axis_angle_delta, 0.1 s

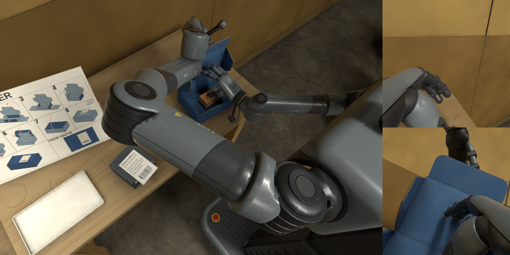R 552 -67 909, 81 23 -54, 57 -10 81, 94, tips 17 -7 124, 29 103 124, 6 104 124, -18 104 121. L 626 -92 1087, 4 -65 -76, -99 7 -12, 53, tips 17 -13 124, 27 -83 125, 6 -83 125, -16 -83 121. Base. Camera 130 406 1694, 34 -33 -88, -62 -78 5

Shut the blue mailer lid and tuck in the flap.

right position: 0.2 -0.1 -1.2; rotation: 0.36 0.89 0.28 1.2; gripper: 9.6; thumb: -0.1 -2.2 -0.9; index: 0.0 0.0 0.0; ring: 0.0 0.0 0.0
left position: -2.5 0.2 -1.2; rotation: 0.24 0.97 -0.01 2.5; gripper: 5.9; thumb: 0.0 0.6 0.0; index: 0.0 0.0 0.0; middle: 0.0 0.0 0.0; ring: 0.0 0.0 0.0
base: 0.0 0.0 0.0
